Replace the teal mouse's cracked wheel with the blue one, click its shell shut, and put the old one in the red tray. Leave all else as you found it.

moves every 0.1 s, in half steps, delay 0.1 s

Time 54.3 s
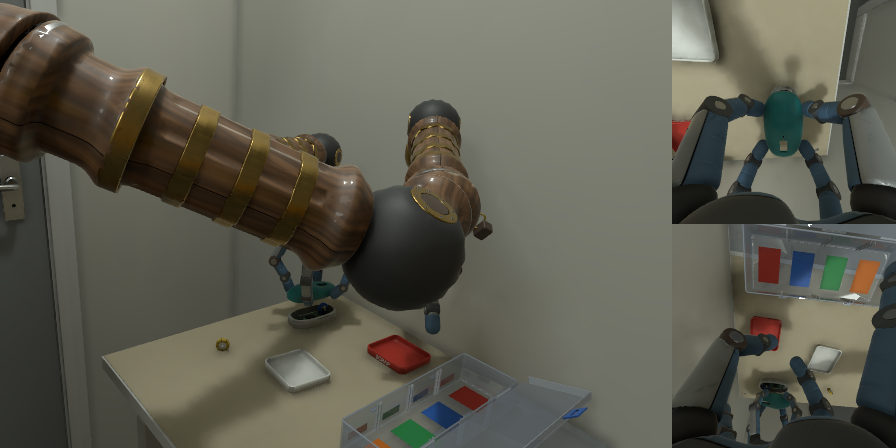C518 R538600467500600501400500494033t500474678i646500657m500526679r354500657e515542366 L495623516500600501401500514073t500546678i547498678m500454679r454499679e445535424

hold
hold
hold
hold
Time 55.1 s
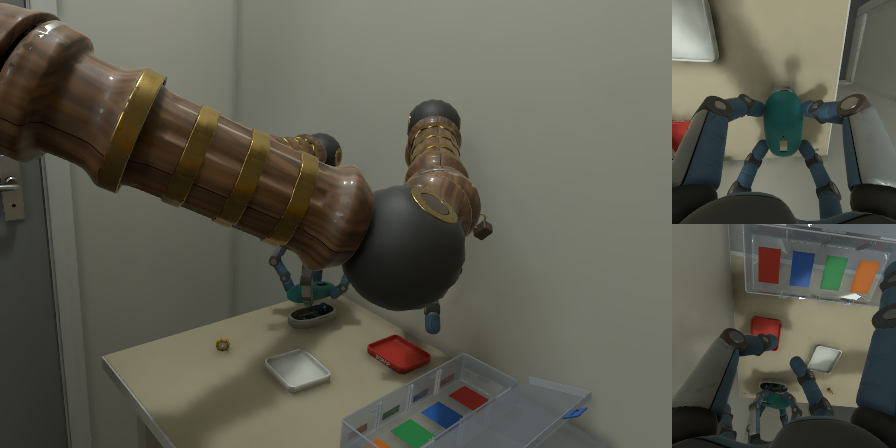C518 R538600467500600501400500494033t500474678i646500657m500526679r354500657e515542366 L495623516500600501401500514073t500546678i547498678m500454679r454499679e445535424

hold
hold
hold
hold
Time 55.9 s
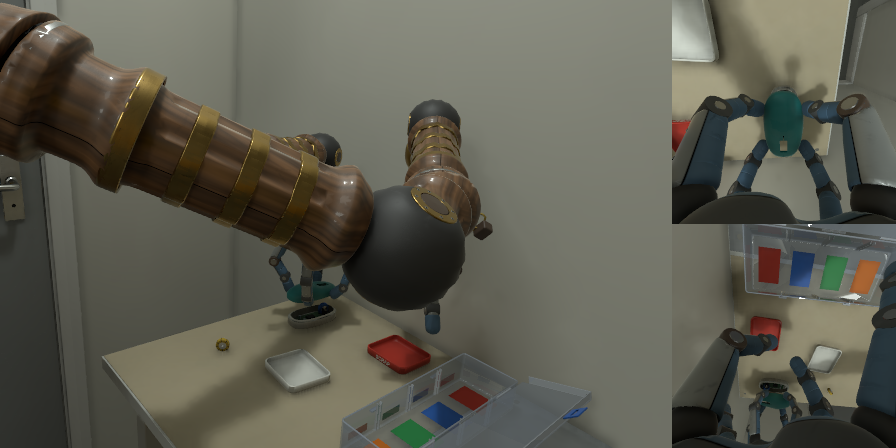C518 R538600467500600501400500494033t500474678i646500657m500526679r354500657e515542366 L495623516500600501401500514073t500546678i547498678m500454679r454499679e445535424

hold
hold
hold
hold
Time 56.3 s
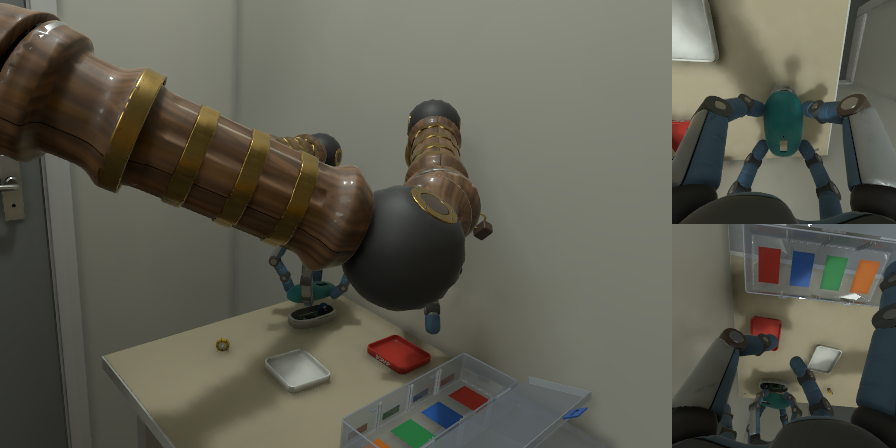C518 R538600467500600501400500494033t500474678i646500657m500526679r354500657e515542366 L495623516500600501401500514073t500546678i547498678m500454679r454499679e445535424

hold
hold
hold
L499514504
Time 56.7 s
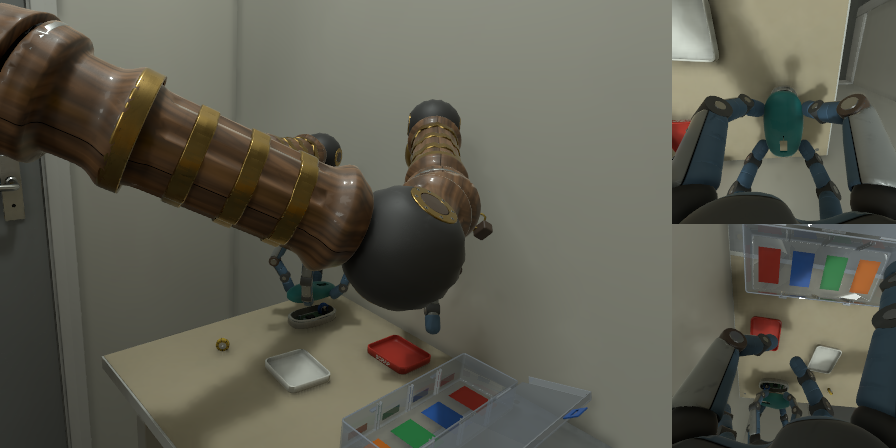C518 R538600467500600501400500494033t500474678i646500657m500526679r354500657e515542366 L495623516500600501401500514073t500546678i547498678m500454679r454499679e445535424

L501530504e500512520
L501536504e500514522
L501532504e498514520
R496496499 L497526504
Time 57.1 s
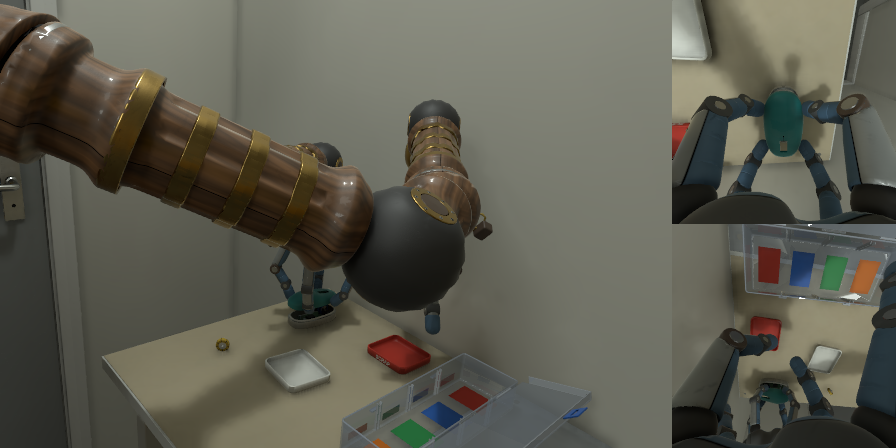C518 R538600467500600501400500494033t500474678i646500657m500526679r354500657e515542366 L496628516500600501401500514073t500546678i547498678m500454679r454499679e445537426

L498516502
L498512502
L498510500
L498506500
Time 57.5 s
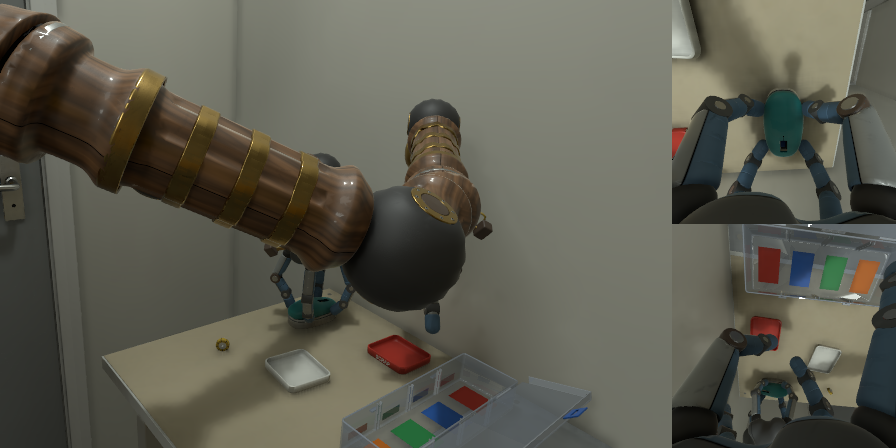C518 R538599467500600501400500494033t500474678i646500657m500526679r354500657e515542366 L496633517500600501401500514073t500546678i547498678m500454679r454499679e444540428

hold
hold
hold
hold
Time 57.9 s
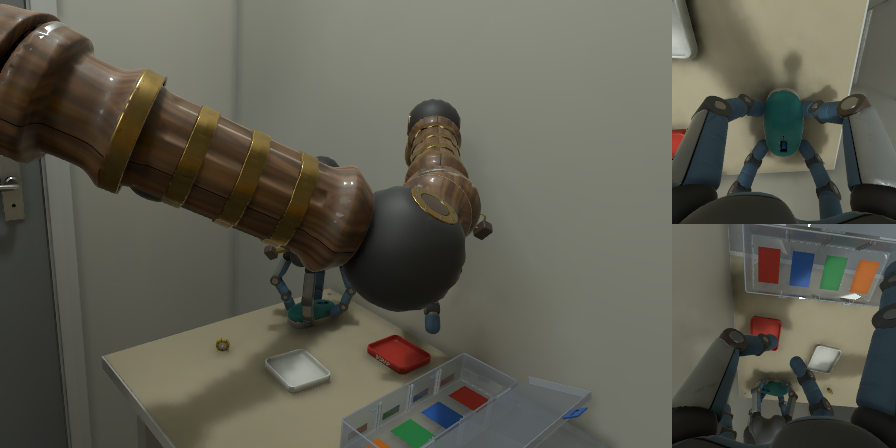C518 R538599467500600501400500494033t500474678i646500657m500526679r354500657e515542366 L496634517500600501401500514073t500546678i547498678m500454679r454499679e444540428

hold
hold
hold
hold
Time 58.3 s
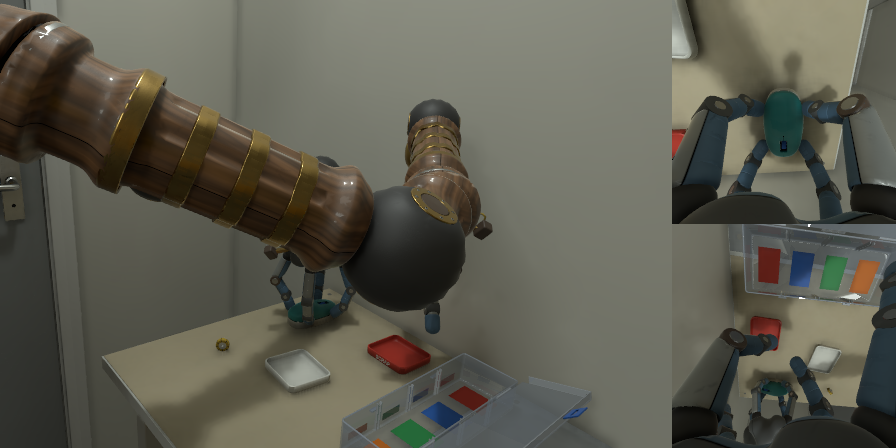C518 R538599467500600501400500494033t500474678i646500657m500526679r354500657e515542366 L496634517500600501401500514073t500546678i547498678m500454679r454499679e444540428

hold
hold
hold
hold
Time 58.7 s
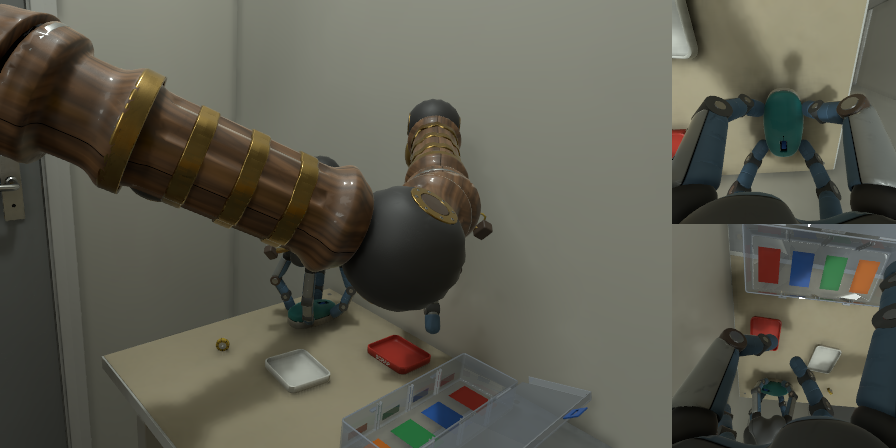C518 R538599467500600501400500494033t500474678i646500657m500526679r354500657e515542366 L496634517500600501401500514073t500546678i547498678m500454679r454499679e444540428

hold
hold
hold
hold
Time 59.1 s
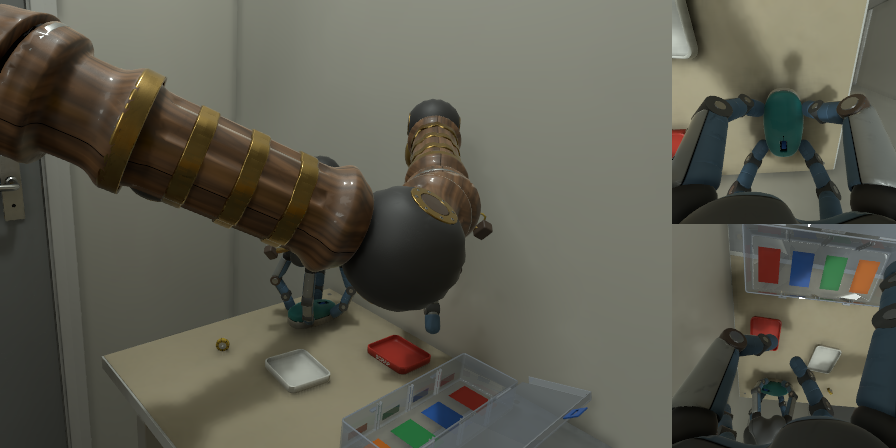C518 R538599467500600501400500494033t500474678i646500657m500526679r354500657e515542366 L496634517500600501401500514073t500546678i547498678m500454679r454499679e444540428

hold
hold
Lt500493498i491503498m496511497r511496497
Lt500498499i498501499m499503499r503499499
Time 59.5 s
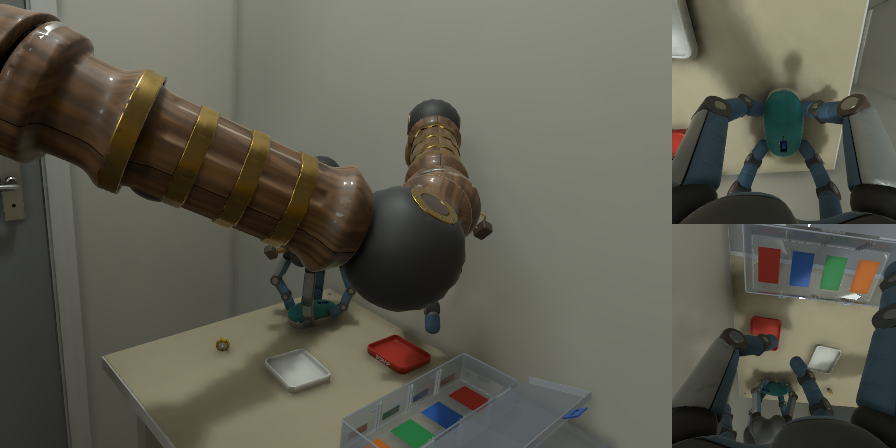C518 R538599467500600501400500494033t500474678i646500657m500526679r354500657e515542366 L496634517500600501401500514073t500546678i547498678m500454679r454499679e444540428

Lt500501500i501500500m500499500r499500500
Lt500501500i501500500m500499500r498500500
Lt500502500i501500500m500498500r498499500
Lt500502500i502501500m499498500r498499500
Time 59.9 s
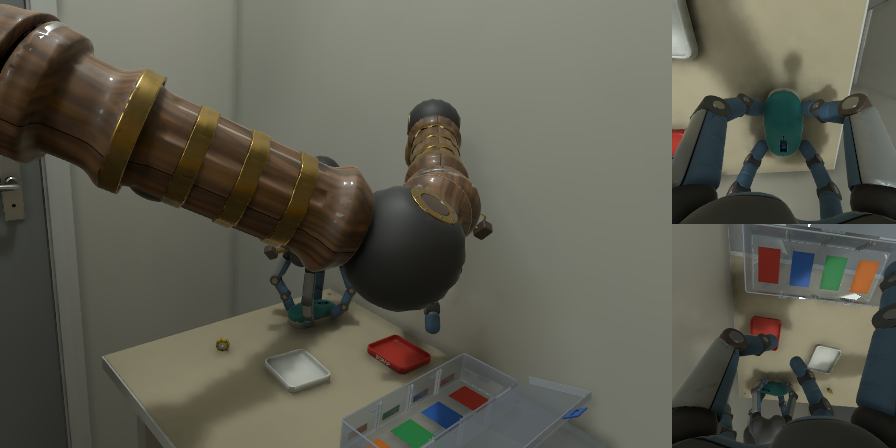C518 R538599467500600501400500494033t500474678i646500657m500526679r354500657e515542366 L496634517500600501401500514077t500548678i549498679m501452679r453500679e444540428

Lt500504500i504501500m499496500r496499500
Lr497500500
Li502501500r497500500
Lt500501500r498501500
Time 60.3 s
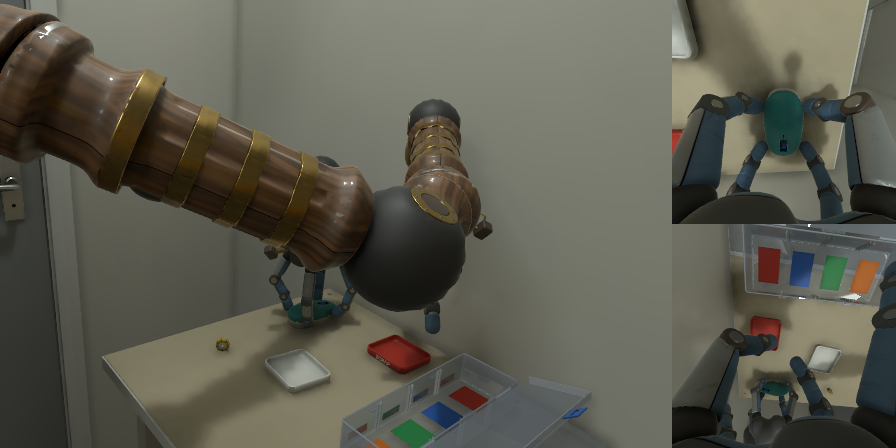C518 R538599467500600501400500494033t500474678i646500657m500526679r354500657e515542366 L496634517500600501401500514084t500552679i552499679m500448679r449499679e444540428

L496494499i500501500m500499500
L496478499
L496464499t500497500i496501500m500504500r504500500
L494462497t500491500i491501500m500510500r510500500
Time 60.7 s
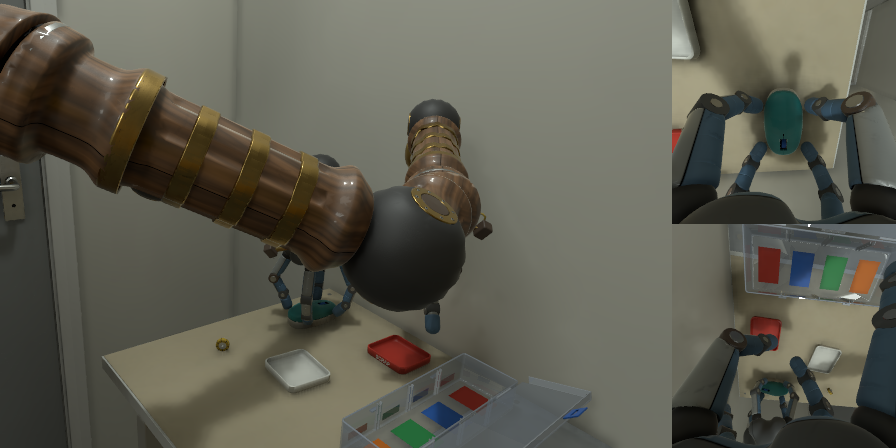C518 R538599467500600501400500494033t500474678i646500657m500526679r354500657e515542366 L496633517500600501401500514086t500553679i553499679m500447679r447500679e444539427

L493470495t500489500i488500500m500512500r512500500e505486497
L497484495t500489500i488500500m500512500r512500500e506488503
Lt500489500i488500500m500513500r513500500
Lt500489500i488500500m500513500r513500500
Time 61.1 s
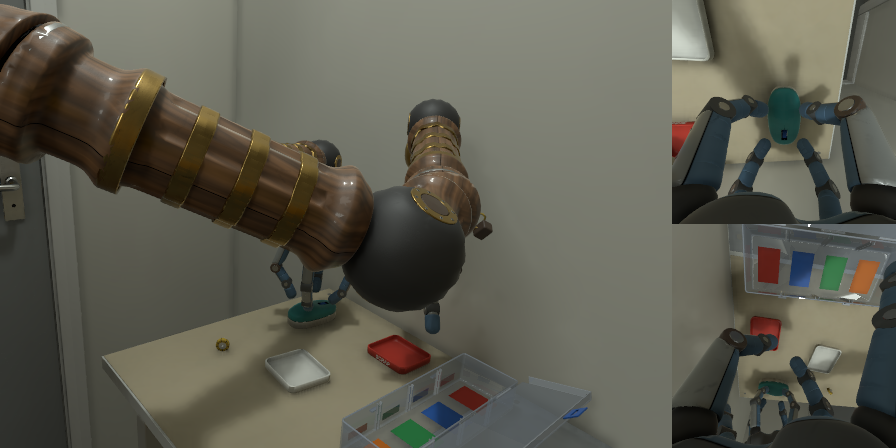C518 R538599467500600501400500494033t500474678i646500657m500526679r354500657e515542366 L495626516500600501401500514067t500543679i544500679m500457679r457500679e445536425

Lt500489500i488500500m500513500r513500500
Lt500488500i487500499m500513499r513500499
L496498499t500488500i487500499m500513499r512500499
Lt500493500i493500500m500506500r506500500
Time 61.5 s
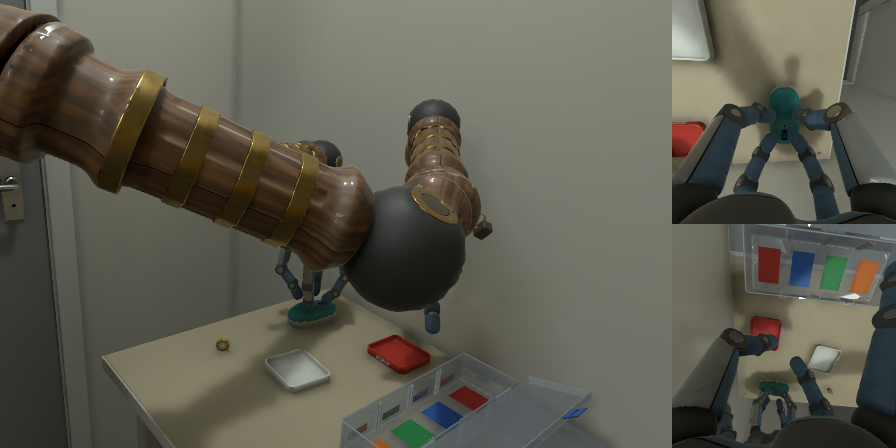C518 R538599467500600501400500494033t500474678i646500657m500526679r354500657e515542366 L495626516500600501401500514035t500528679i528500679m500473679r473500679e445536425

Lt500495500i495500500m500505500r505500500
Lt500499499i499500499m500502499r502500499
Lt500495497i493500496m500508496r508500496
Lt500498500i498500500m500501500r501500500
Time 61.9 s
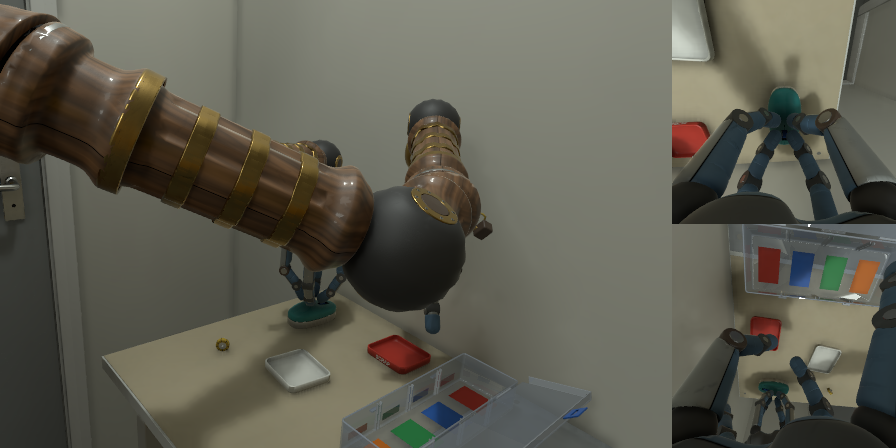C518 R538599467500600501400500494033t500474678i646500657m500526679r354500657e515542366 L495626516500600501401500514019t500519679i520500679m500481679r481500679e445536425

Lt500497499i495500498m500505498r505500498
Lt500494497i491500495m500509495r509500495
Lt500502501i502500501m500498501r498500501
Lt500501501i502500501m500499501r499500501
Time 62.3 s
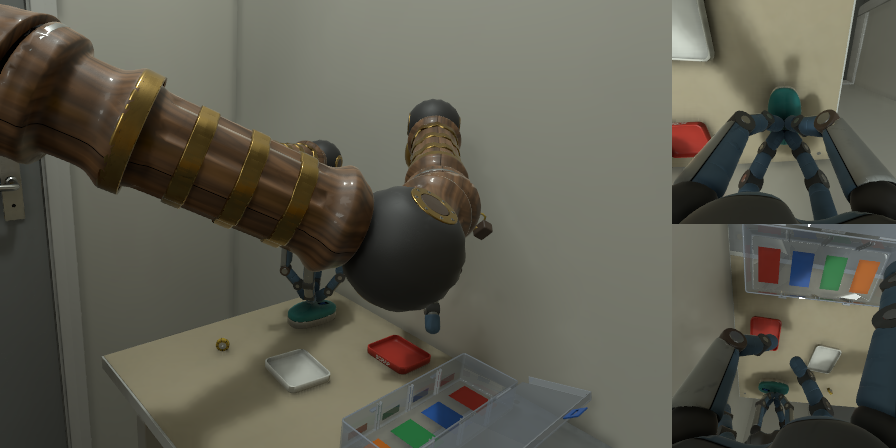C518 R538599467500600501400500494033t500474678i646500657m500526679r354500657e515542366 L495626516500600501401500514006t500514676i513500675m500488675r488500675e445536425

Lt500498499i497500499m500504498r504500498
Lt500491495i487500493m500513492r513500492
Lt500502501i503500502m500496502r496500502
Lt500505503
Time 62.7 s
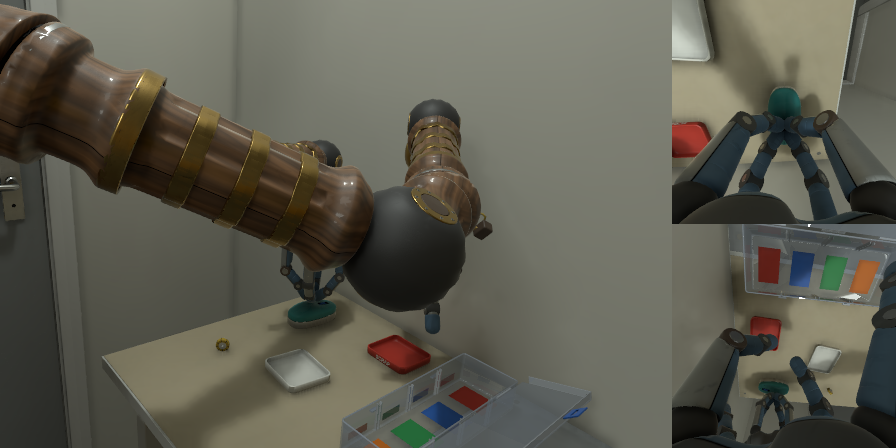C518 R538599467500600501400500494033t500474678i646500657m500526679r354500657e515542366 L495626516500600501401500514005t500513676i512501675m500489675r489501675e445536425

hold
hold
L498500500i501500501
L498508500
L496514501
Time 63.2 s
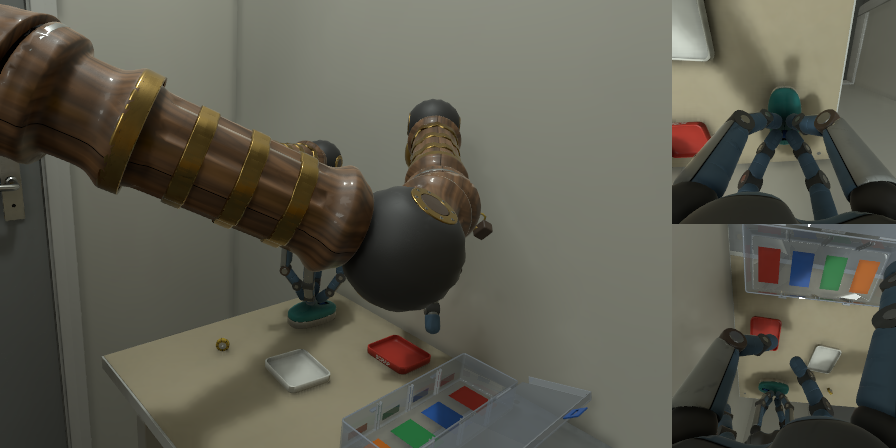C518 R538599467500600501400500494033t500474678i646500657m500526679r354500657e515542366 L495626516500600501401500514015t500518679i518500678m500483678r483500678e445536425

L496516501
L498516500
L498522502
L498528502
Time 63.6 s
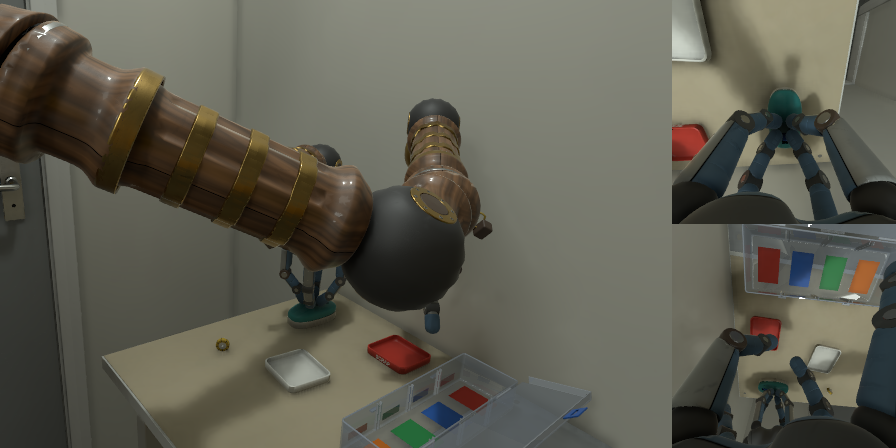C518 R538599467500600501400500494033t500474678i646500657m500526679r354500657e515542366 L495628516500600501401500514015t500518678i517500678m500483678r483500678e445538426

hold
L498526502i502500501
Lt500497499i496501498m500506497r506500497
Lt500493496i489501494m500512493r512500493
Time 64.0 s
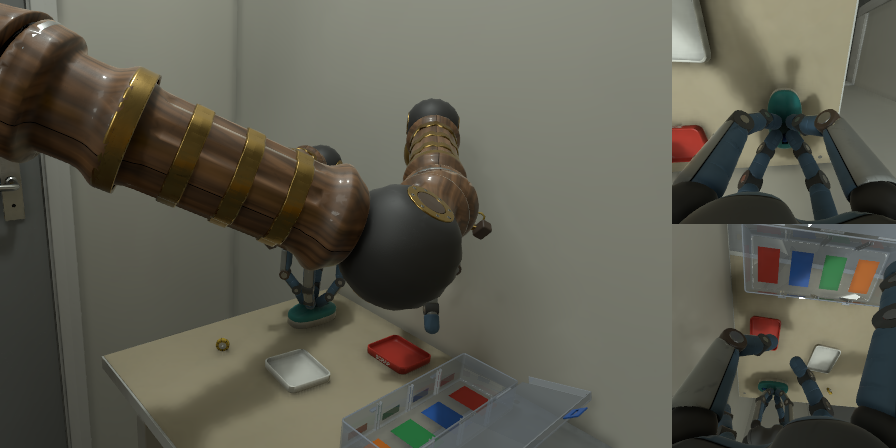C518 R538599467500600501400500494033t500474678i646500657m500526679r354500657e515542366 L495629516499600500401499514015t500517678i517499677m500483678r483500678e445538427

L498518502t500490495i484501492m500516491r516500491
L500496500
L500466500i490500495e505482493
L495436503t500505503i507499504m500492504r492499504e510468492
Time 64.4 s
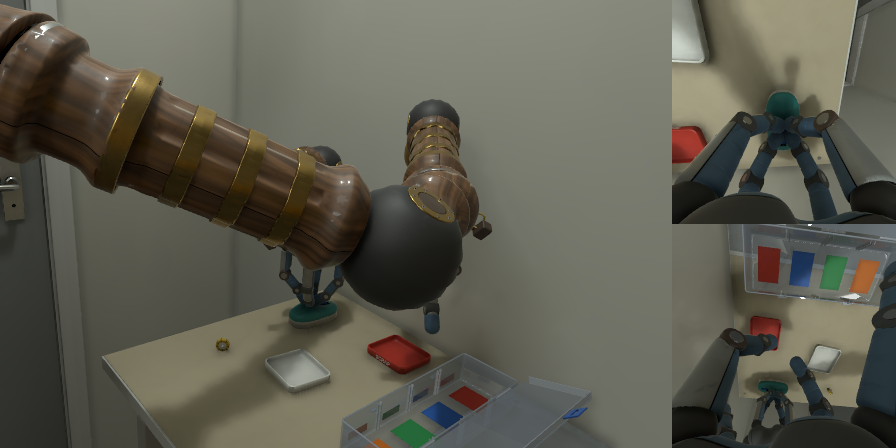C518 R538600467500600500400500494033t500474678i646500657m500526679r354500657e515542366 L495629516499600500401499514003t500513676i511501674m500490675r490501675e445538427

R488496500 L486420508t500510503i512499504m500488504r488499504e511462496
R465500504 L473420517t500514503i516500504m500483504r483499504e511466504
R441508512 L462420534t500516501i518500502m500482502r482500502e514466515
R417514520 L451424546t500517500i518500501m500481501r481500501e514470525
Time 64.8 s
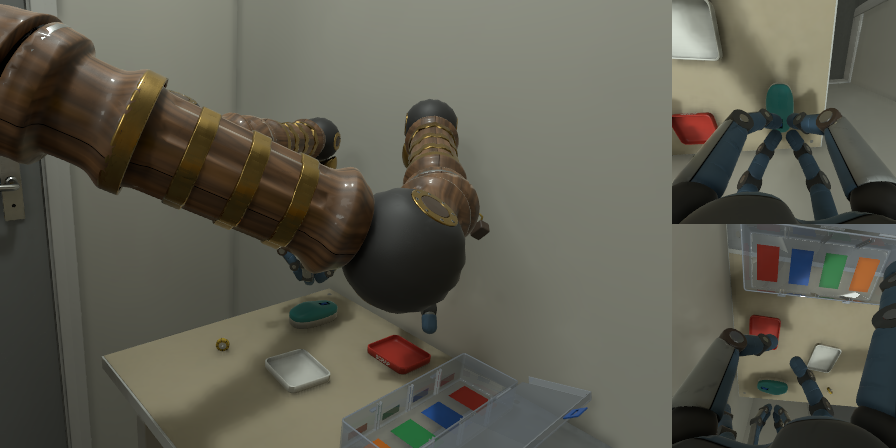C518 R536600467500600501400500494033t500474678i646500657m500526679r354500657e514543366 L493614518501600501401500514023t500522679i521500678m500479678r480500678e447531424

R400516523 L446424551t500513500i514500500m500486500r486500500e515470531
R392518524 L442424553500498502500e514470535
R392520524 L442422551e514468537
R392518524e485518530 L443422549e515466543
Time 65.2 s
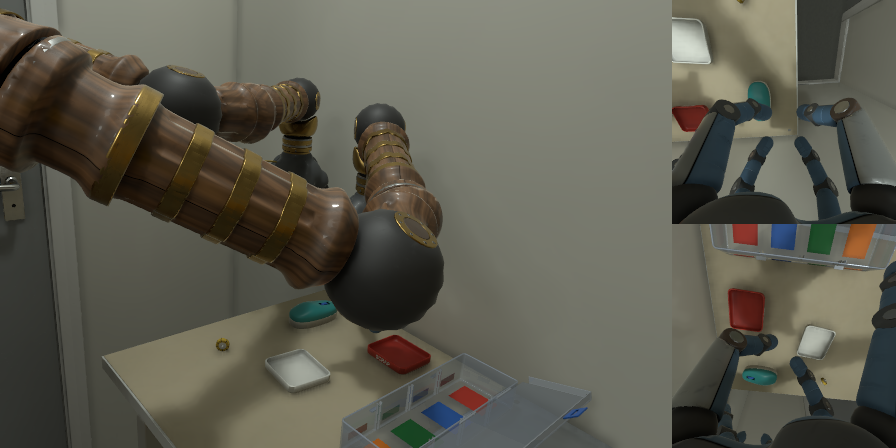C518 R515603472500600501400501494033t500474678i646500657m500526679r354500657e511549369 L481597529501600501401500513058t500539679i538500678m500462679r462500679e449523428

R390518523e494498532 L444424551
R392516524e492498535 L447428549500498502500
R392518524e481512539 L452434544
R390520523 L462452532
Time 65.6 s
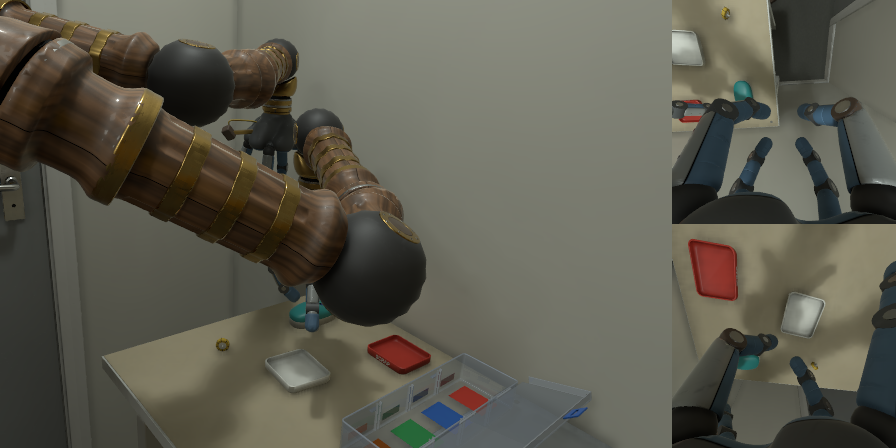C518 R492607477501600501400501494033t500474678i646500657m500526679r354500657e508551375 L470580539500600501401500513060t500540679i540500678m500460679r461500679e452515436

R393518522 L474470520
R395518522 L486486510
R403520521
R428526516
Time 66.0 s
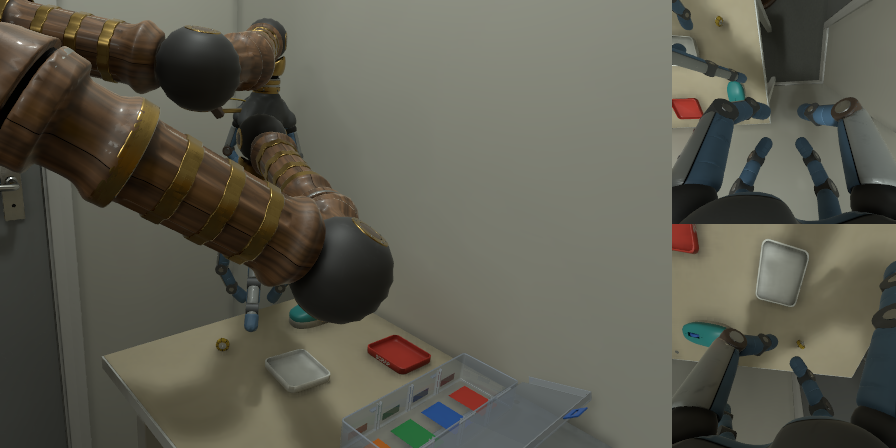C518 R469612482500600500400500494033t500474678i646500657m500526679r354500657e502556385 L464573545500600500401500512060t500540679i540500678m500460679r461500679e453512441

R454532508
R479536502
R496534499
R500518498
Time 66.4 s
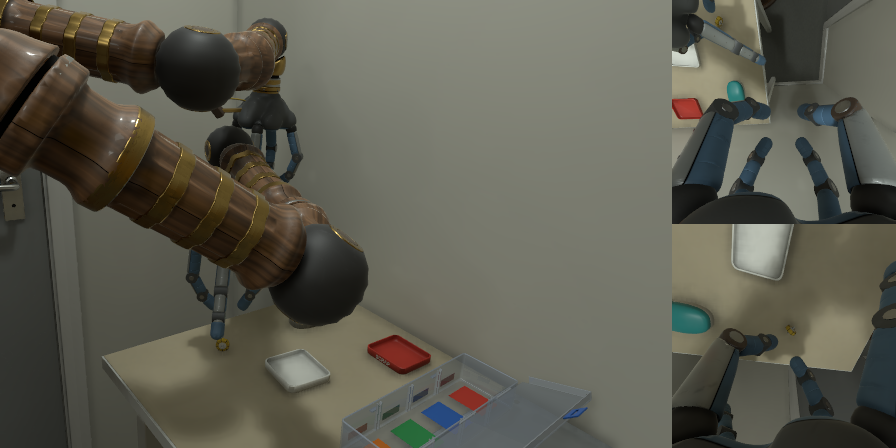C518 R457619485500600500400500494033t500474678i646500657m500526679r354500657e497560389 L464573545500600501401500512060t500540679i540500678m500460679r461500679e453512441

hold
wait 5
L498498498
R500500498
L498498498
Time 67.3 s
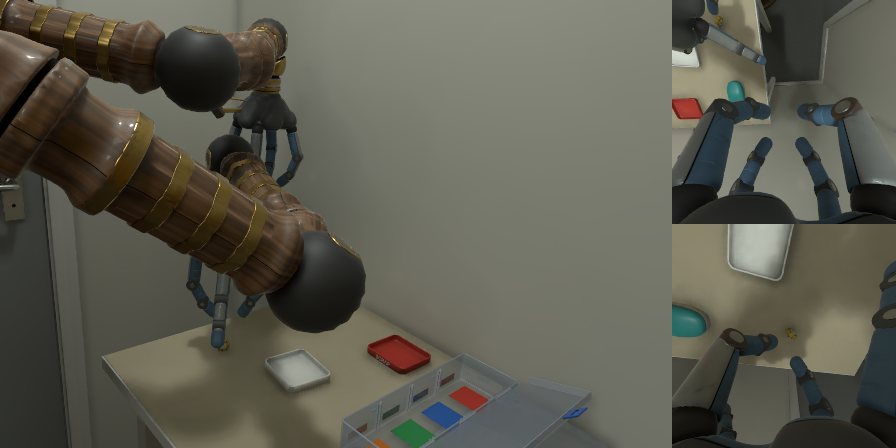C518 R458621484500600501400500494033t500474678i646500657m500526679r354500657e496562388 L464573544500600501401499512060t500540679i540500678m500460679r461500679e453512440

hold
hold
R493516493
R490534488
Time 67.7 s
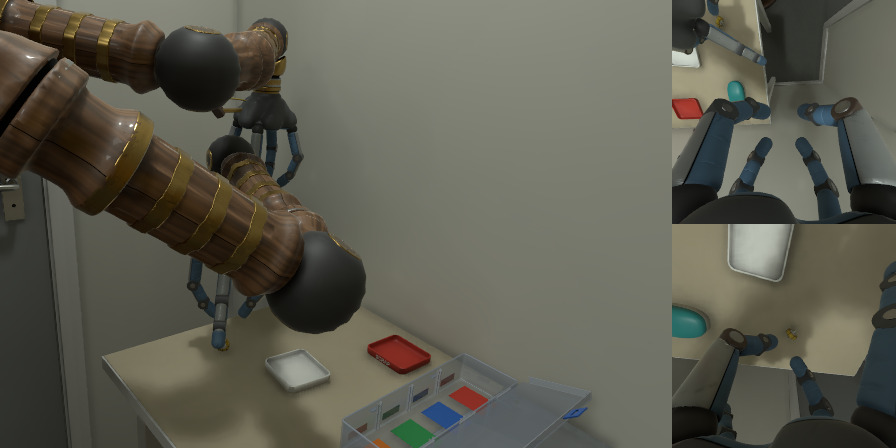C518 R458622484500600501400500494033t500474678i646500657m500526679r354500657e496562388 L464573544500600501401499512060t500540679i540500678m500460679r461500679e453512440

R488542486e494516489
R488542486
R494538491
R497532495
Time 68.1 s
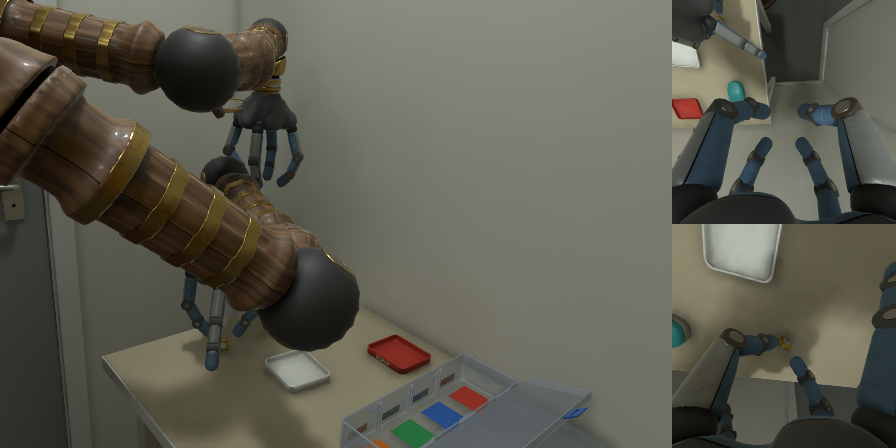C518 R456631481500600500400500494033t500474678i646500657m500526679r354500657e495565385 L464573544500600501401499512060t500540679i540500678m500460679r461500679e453512440

R498522500
R498514500 L498500500
R498506500
hold
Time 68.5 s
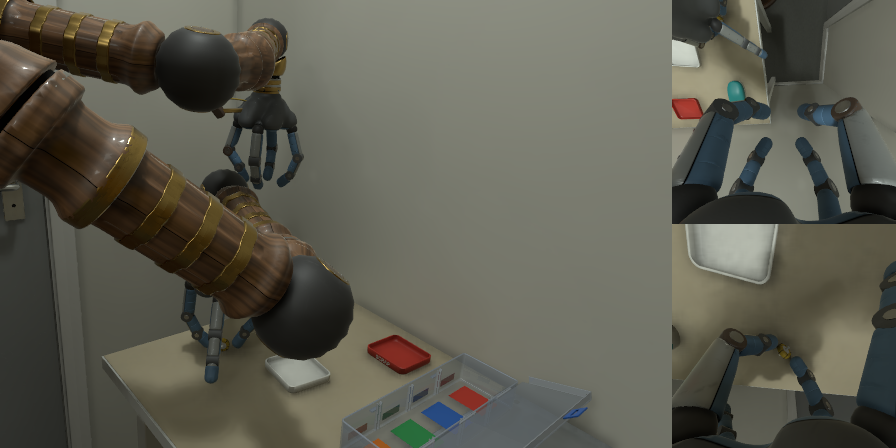C518 R456636481500600500400500494033t500474678i646500657m500526679r354500657e494567384 L464573544500600501401499512060t500540679i540500678m500460679r461500679e453512440

hold
Rt500502501m500496500
Rt500508501m500494500
Rt500505500
Rt500506499m500494499
hold
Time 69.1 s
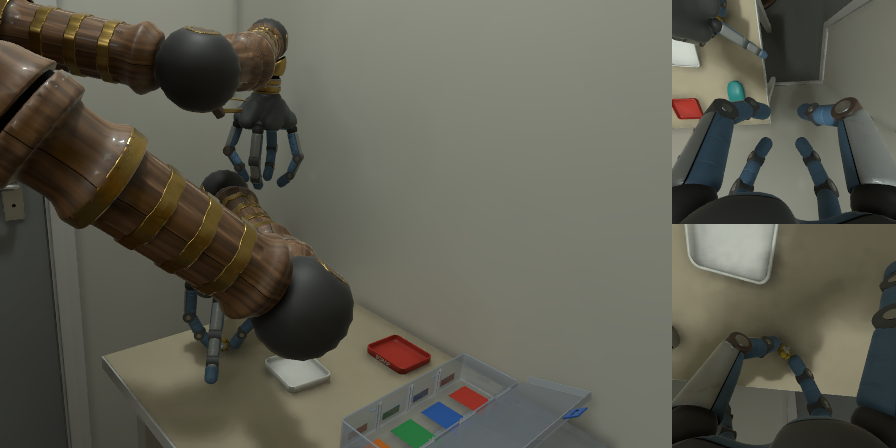C518 R456636481500600501400500494023t500480679i646500657m500522679r354500657e493567384 L464573544500600501401499512060t500540679i540500678m500460679r461500679e453512440

Rt500506497i496500503m500492496r503500503
Rt500509495i493500506m500487492r508500506
Rt500511494i492500506m500485491
Ri492500506r508500506
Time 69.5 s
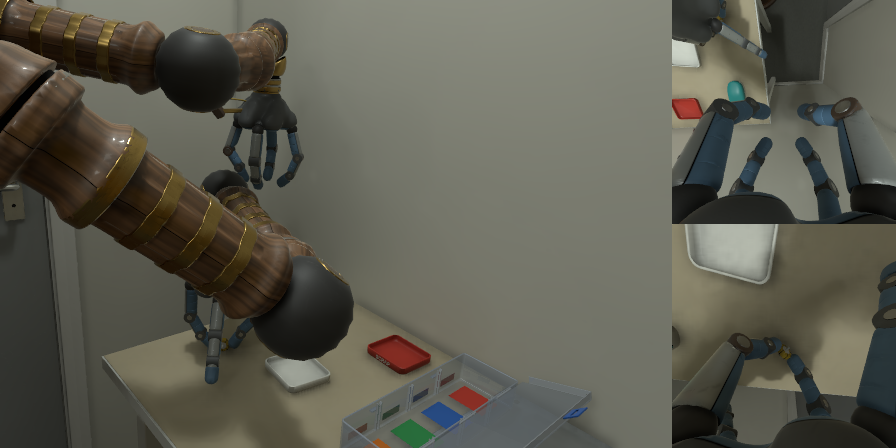C518 R456636481500600501400500494019t500481679i643500660m500520679r357500660e493567384 L464573544500600501401499512060t500540679i540500678m500460679r461500679e453512440

Ri492500506m500486493r508500506
Ri492500505r508500505
Ri492500505r508500505
Ri492500505r508500505
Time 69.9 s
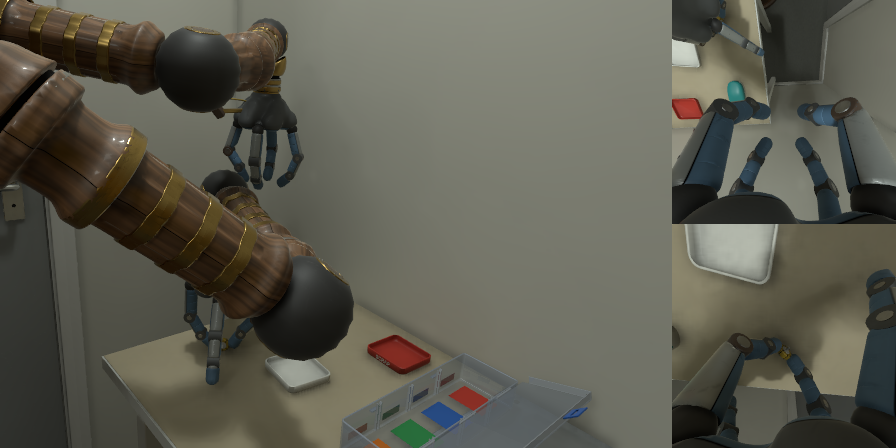C518 R456636481500600501400500494018t500482678i633500667m500520678r367500667e493567384 L464573544500600501401499512060t500540679i540500678m500460679r461500679e453512440

Ri492500505r508500504
Ri492500505r508500504
Ri491500504r507500504
Ri492500504
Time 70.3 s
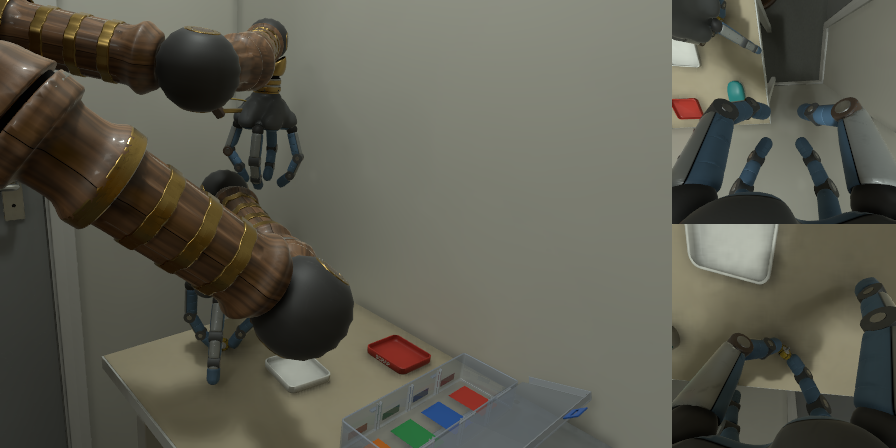C518 R456636481500600501400500494018t500482678i625500672m500520679r376500672e493567384 L464573544500600501401499512060t500540679i540500678m500460679r461500679e453512440

Rr504500503
R498496500r504500502
R498478500
R500458498
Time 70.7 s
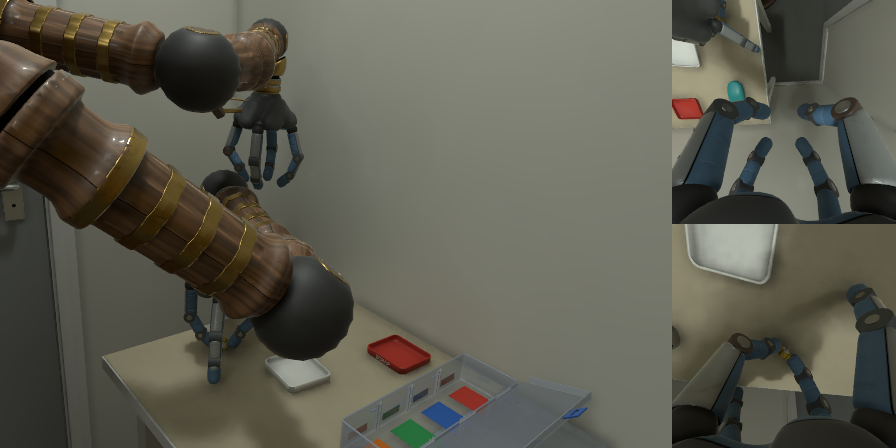C518 R456636481500600501400500494018t500482678i616500677m500520679r382500676e493567384 L464573544500600501401499512060t500540679i540500678m500460679r461500679e453512440

R504444499
R514442500
R538450503499500494500
R562462503500498490500
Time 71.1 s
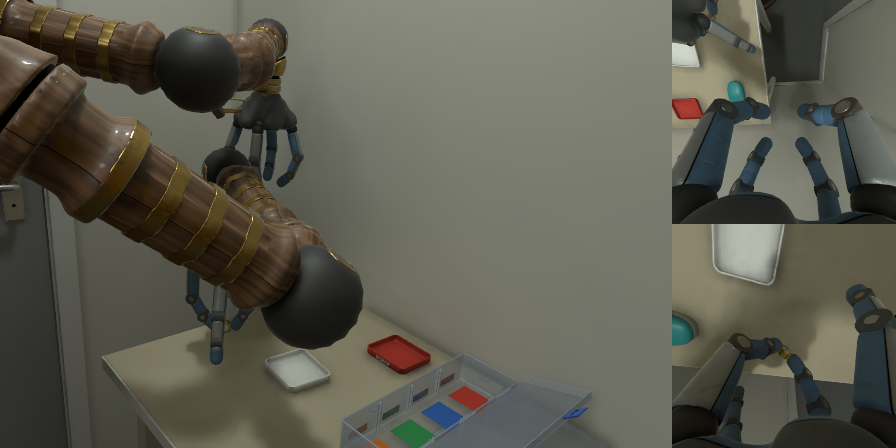C518 R458625481500600501400500494018t500482678i616500677m500520679r384500677e496564385 L464573544500600501401499512060t500540679i540500678m500460679r461500679e453512440

R581472504500498488500
R590478506500498486500e530460493
R594478506500498486500e530458493
R593478504500498486500e526462490
